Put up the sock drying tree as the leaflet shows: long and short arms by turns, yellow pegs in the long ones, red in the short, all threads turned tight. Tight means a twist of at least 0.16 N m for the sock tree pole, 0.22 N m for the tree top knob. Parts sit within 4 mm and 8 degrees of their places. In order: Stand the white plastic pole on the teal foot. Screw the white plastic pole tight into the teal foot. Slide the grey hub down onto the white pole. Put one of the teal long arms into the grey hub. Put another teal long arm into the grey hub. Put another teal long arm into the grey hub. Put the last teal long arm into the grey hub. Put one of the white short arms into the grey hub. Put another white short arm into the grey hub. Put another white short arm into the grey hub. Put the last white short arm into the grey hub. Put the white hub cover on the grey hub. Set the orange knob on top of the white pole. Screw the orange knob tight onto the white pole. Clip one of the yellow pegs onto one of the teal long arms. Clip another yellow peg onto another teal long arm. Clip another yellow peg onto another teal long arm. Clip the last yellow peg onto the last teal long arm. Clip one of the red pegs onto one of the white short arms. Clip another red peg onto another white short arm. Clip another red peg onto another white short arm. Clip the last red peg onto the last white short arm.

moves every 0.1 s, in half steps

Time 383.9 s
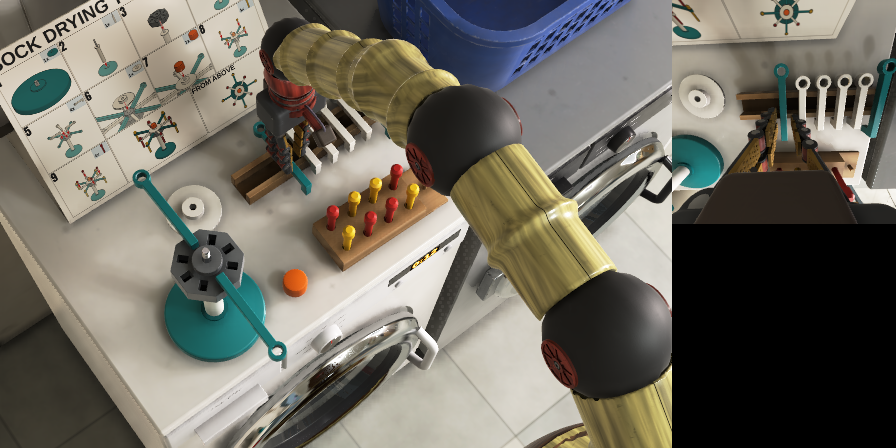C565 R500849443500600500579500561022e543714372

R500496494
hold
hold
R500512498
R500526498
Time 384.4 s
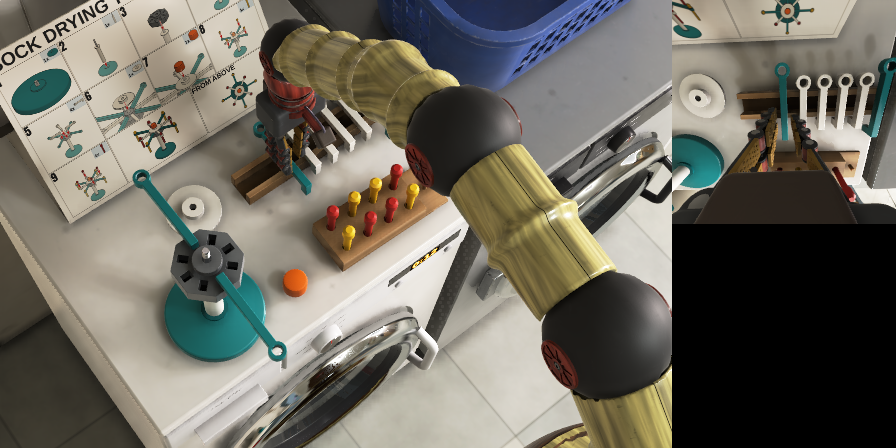C565 R500850443500600500579500561022e543715373

R502532496
R500520498
R500508496
hold
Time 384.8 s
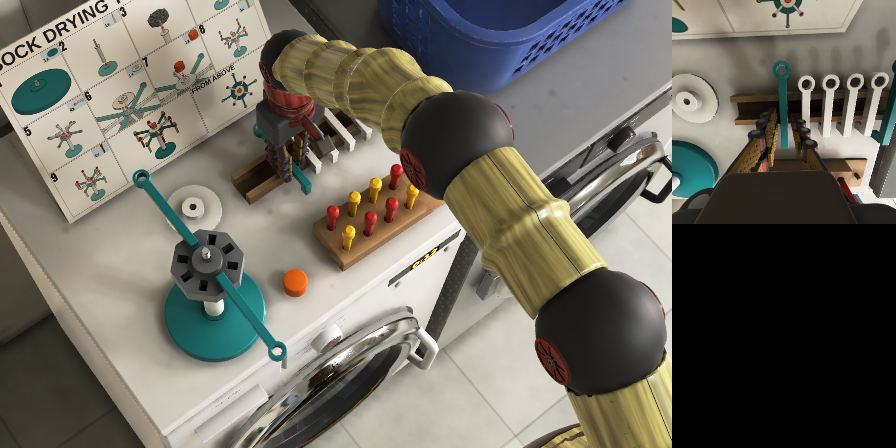C565 R500856443500600500579500561022e542719374

hold
R500496498500500500478
hold
hold
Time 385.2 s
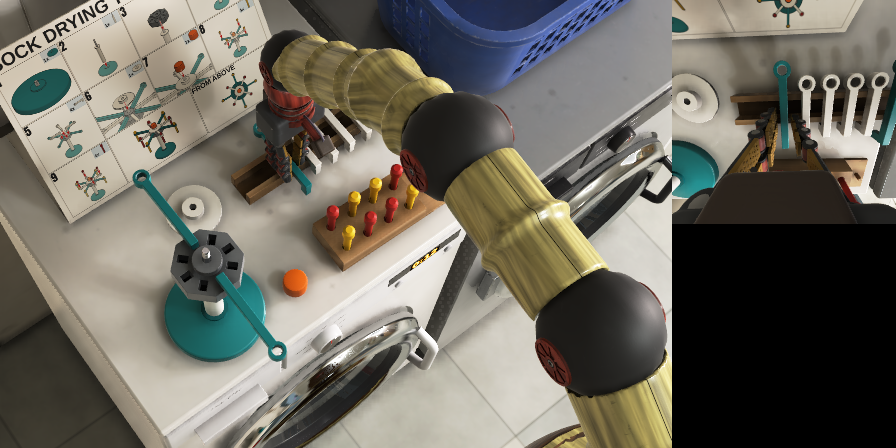C565 R500856443500600500579500561022e542719374

hold
R502494496
hold
hold
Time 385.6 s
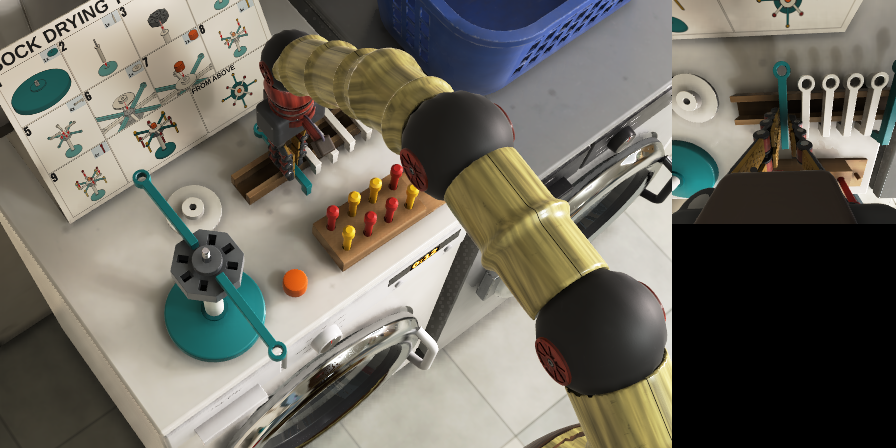C565 R500856443500600500579500561012e542719374

hold
hold
hold
hold
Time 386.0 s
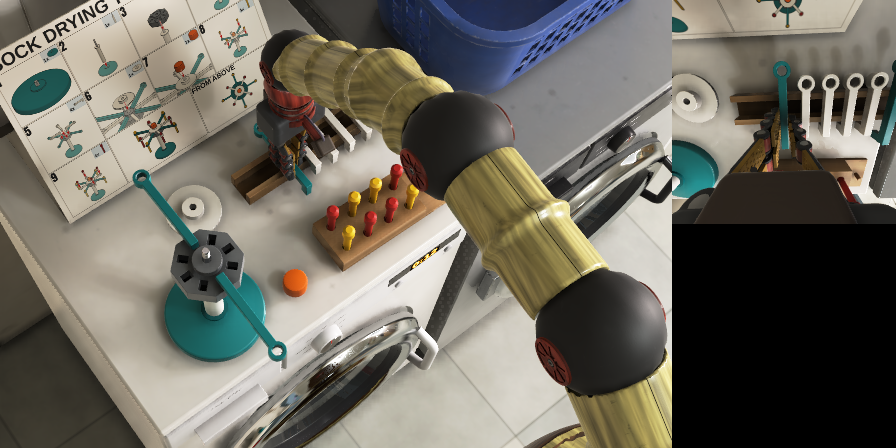C565 R500856443500600500579500561011e542719374

hold
R500474496
R498450496
R493426487500494500500
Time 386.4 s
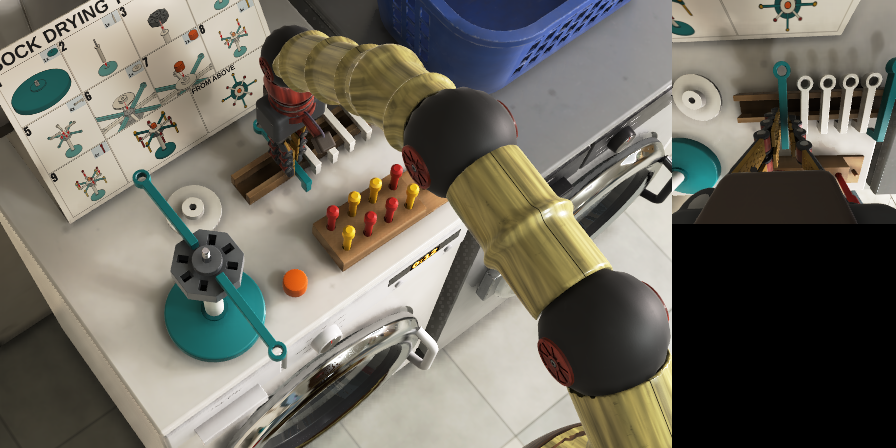C565 R500851443500600500579500561011e543715373

R490418473500486500500
R479408458500476500500
R468404444498466500500
R461402433498458498500
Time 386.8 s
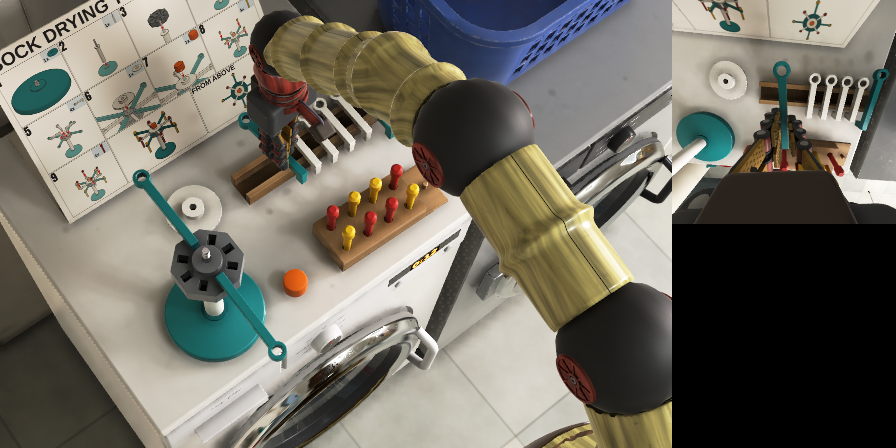C565 R496834436499600501568500573011e543700365

R457400429498454498500
R457400425498452500500
R456402421498452500500
R454406418498450500500
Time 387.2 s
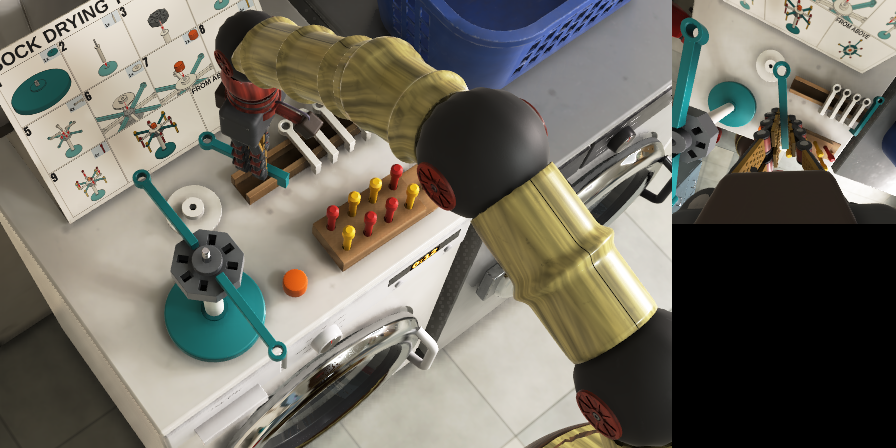C565 R487814420500600501540500591011e542684353

R452410414498446500500
R448418412498444500500
R446424408498442500500
R445430404498438500500
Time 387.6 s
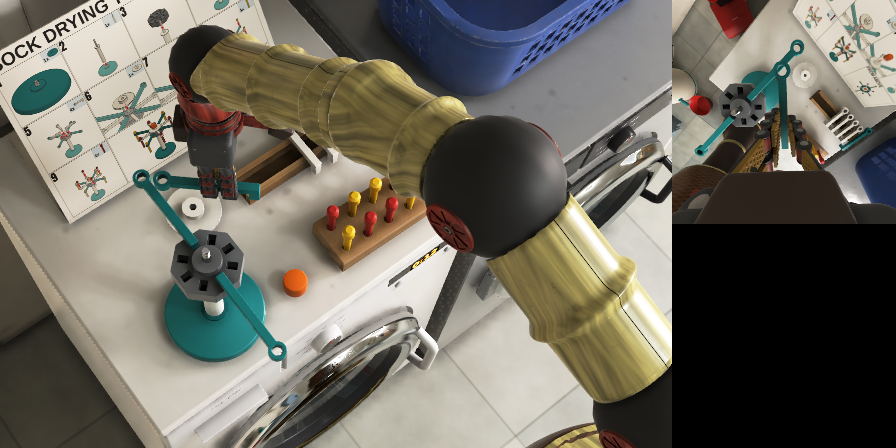C565 R476797402500600501502499600011e541672339

R443438400498436500500
R441456396498434500500
R441480398498434500500
R450520414498444500500
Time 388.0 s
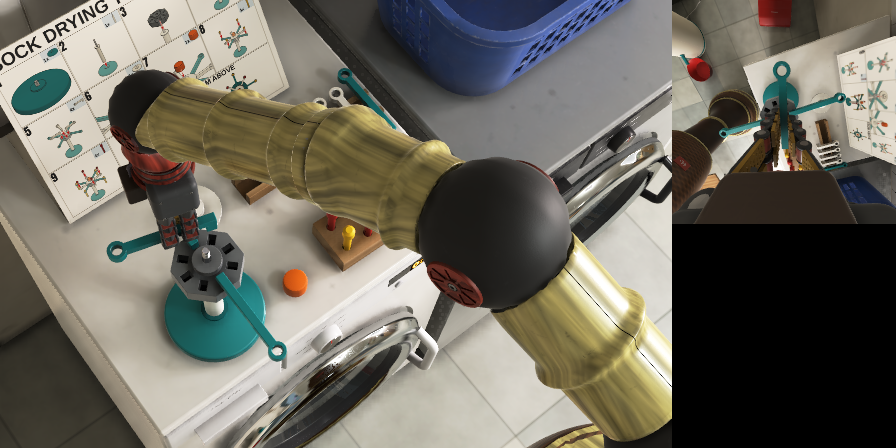C565 R464788381500600501457499590011e538666327

R463554435498458500500
R481572463498476500500
R493566483500488502500
R504546496
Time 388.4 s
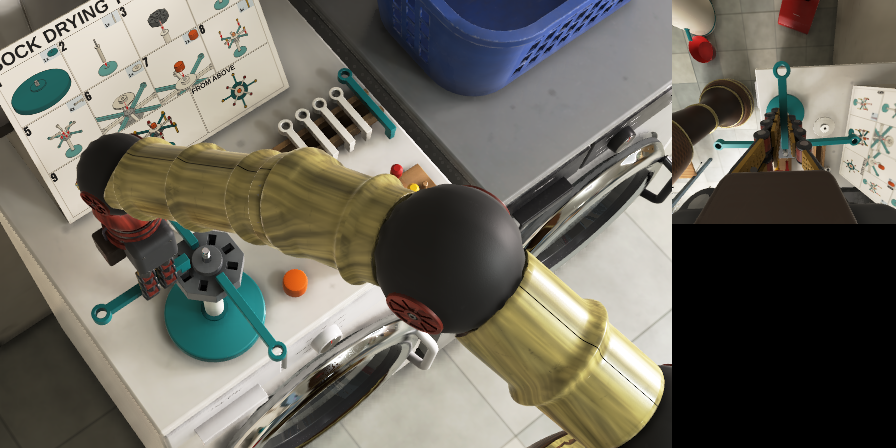C565 R458801372501600500439500579011e531672326

R506524498
R504506498
hold
R502498500
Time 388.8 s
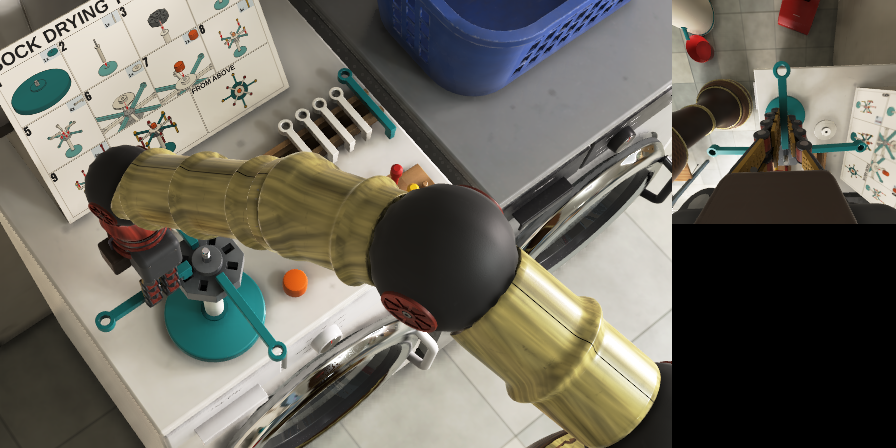C565 R458805371500600500438500579011e530673326

hold
hold
hold
R506496502
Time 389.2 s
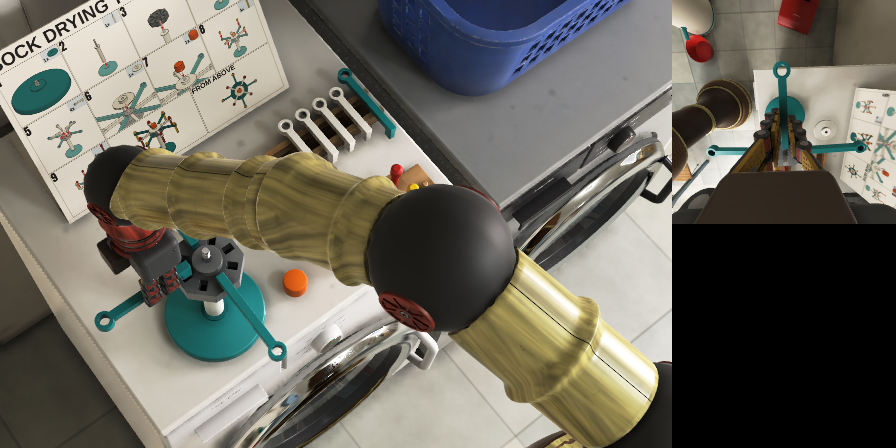C565 R458805372500600500438500579011e530673326

R508496505
hold
hold
hold
R502500500
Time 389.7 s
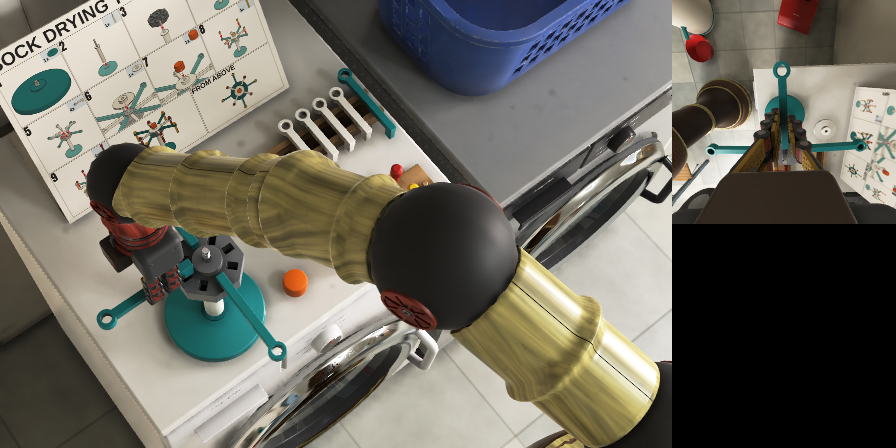C565 R458805372500600500438500579011e530673326

R502504498
R502506498
R504506498
R504506500
